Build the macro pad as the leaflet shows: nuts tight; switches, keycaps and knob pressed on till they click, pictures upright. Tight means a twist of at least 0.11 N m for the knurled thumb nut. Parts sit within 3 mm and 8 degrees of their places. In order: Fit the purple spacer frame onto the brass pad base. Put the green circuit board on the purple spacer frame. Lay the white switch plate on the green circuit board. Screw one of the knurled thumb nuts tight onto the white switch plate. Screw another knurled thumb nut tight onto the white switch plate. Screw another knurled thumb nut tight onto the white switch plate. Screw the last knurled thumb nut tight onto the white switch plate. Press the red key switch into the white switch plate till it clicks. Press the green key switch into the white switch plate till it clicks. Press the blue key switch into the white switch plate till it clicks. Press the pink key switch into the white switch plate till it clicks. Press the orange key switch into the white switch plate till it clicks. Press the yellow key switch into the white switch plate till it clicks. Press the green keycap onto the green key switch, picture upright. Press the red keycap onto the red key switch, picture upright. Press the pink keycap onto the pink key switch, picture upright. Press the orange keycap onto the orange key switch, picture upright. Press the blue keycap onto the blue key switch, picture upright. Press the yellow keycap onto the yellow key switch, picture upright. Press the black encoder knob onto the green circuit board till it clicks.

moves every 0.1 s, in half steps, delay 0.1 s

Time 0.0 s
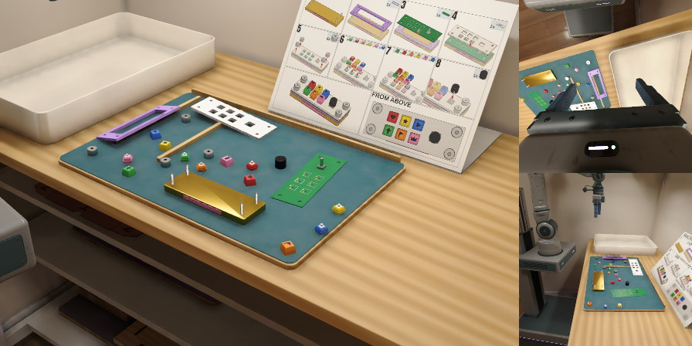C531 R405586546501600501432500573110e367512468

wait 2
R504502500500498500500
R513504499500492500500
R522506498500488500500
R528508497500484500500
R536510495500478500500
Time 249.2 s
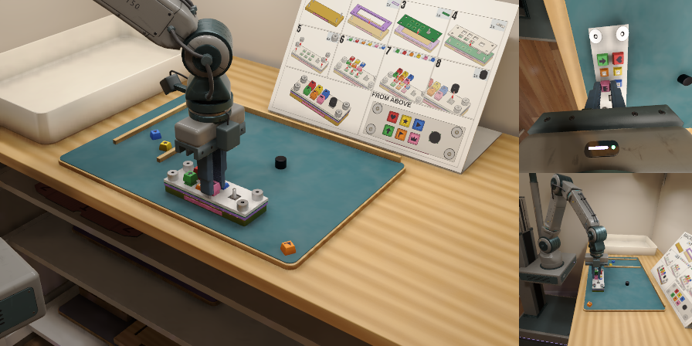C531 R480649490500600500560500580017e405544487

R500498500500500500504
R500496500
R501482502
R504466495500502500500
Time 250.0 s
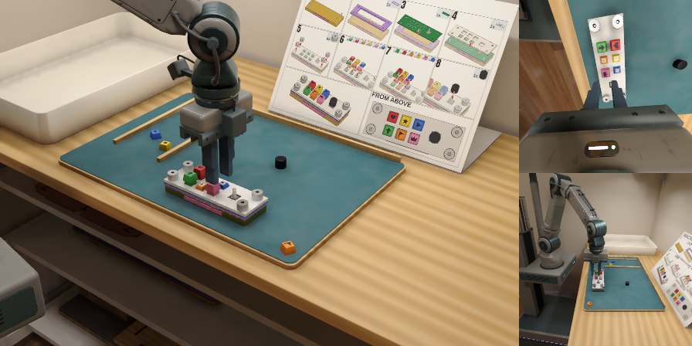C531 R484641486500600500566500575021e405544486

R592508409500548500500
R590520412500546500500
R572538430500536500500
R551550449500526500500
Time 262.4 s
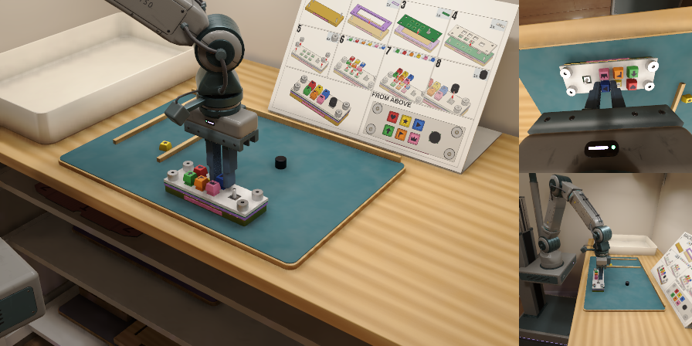C531 R483649495500600500420500560017e409545484

R500512500
R500506500
R500502500
R500500500
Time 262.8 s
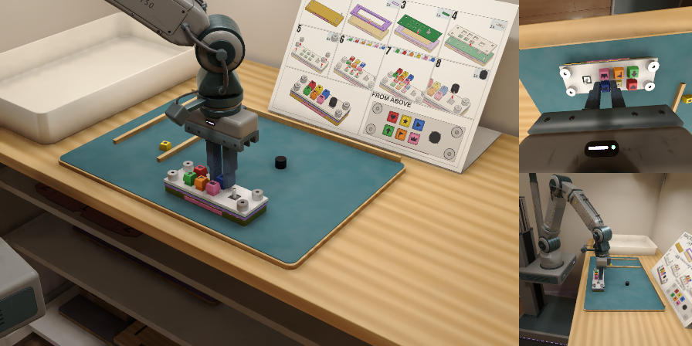C531 R483649495500600500420500560017e409545484

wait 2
R500498500500500500510
R500498500500500500503
R500490500
R500472500
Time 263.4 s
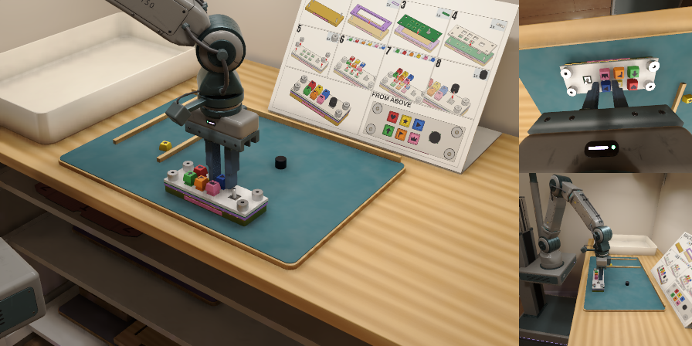C531 R483649495500600500420500560020e409545484

R491456512501510502500
R474448534501530506500
R454456564502556511500
R438478588500578516500
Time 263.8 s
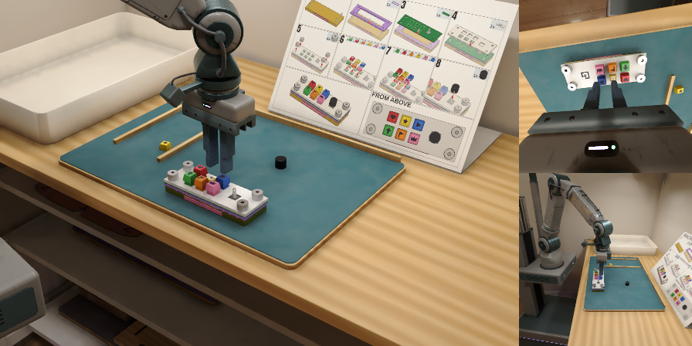C531 R481641498498600501426498567020e405543483

R427494601499592519500
R423500606498596520500
R425504605494596522500
R426514604493592523500
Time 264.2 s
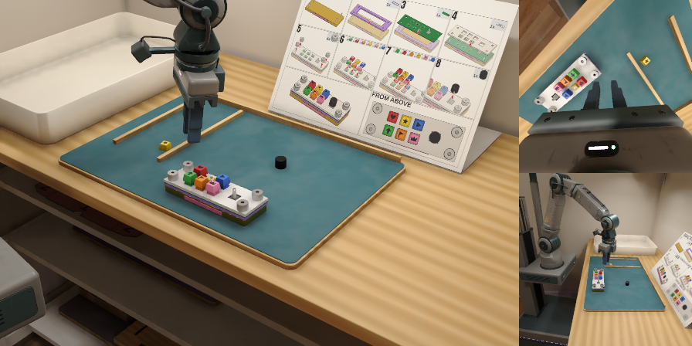C531 R468638517488599505477492597020e400542488

R435530591492582521500
R448546570493564516500
R466548545495542512500
R484538521499520505500
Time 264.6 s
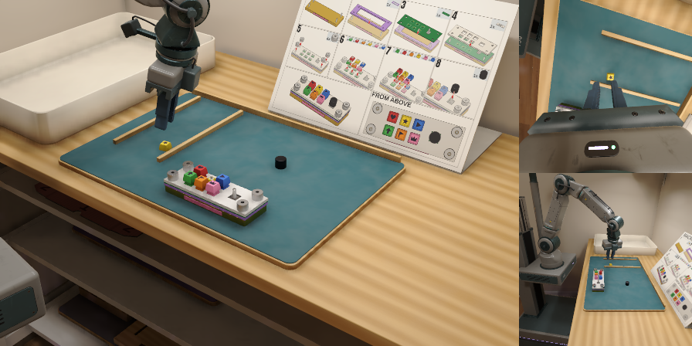C531 R455644536478597510533498594020e400544494

R494524506499508503500
R498512501
R501506502
hold
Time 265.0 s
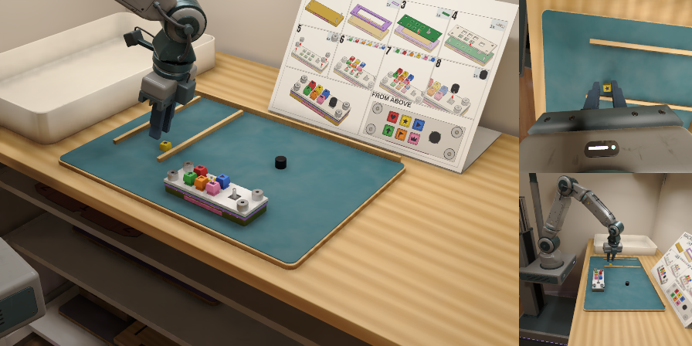C531 R452650539476597511543500590020e402545497

hold
R500500500
hold
R500504500500500500504
R500512500
R502520499
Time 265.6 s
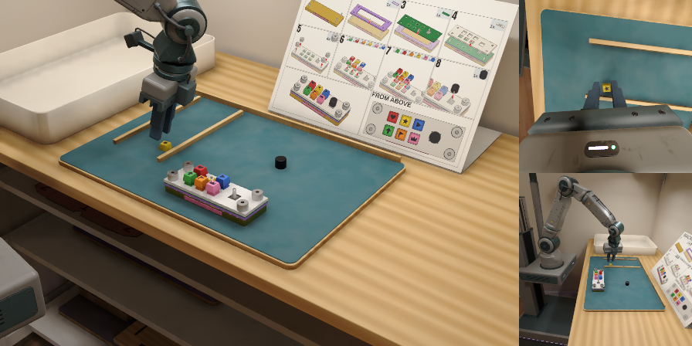C531 R453650539476597511542500591020e402545497

R502520499
R500514500
hold
R500502500
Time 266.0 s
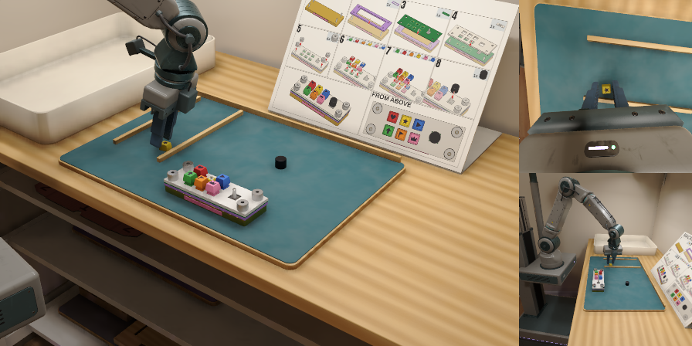C531 R453654539476597511542500591024e404546499

hold
hold
R500500500500502500486
hold
hold
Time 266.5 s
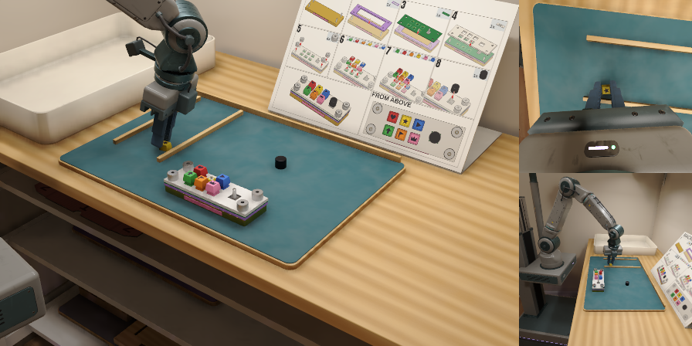C531 R453654539476597511543500590014e404546499

hold
R502492499502496499500
R502478496501492497496
R509460488503474494505
R519446473508444486500
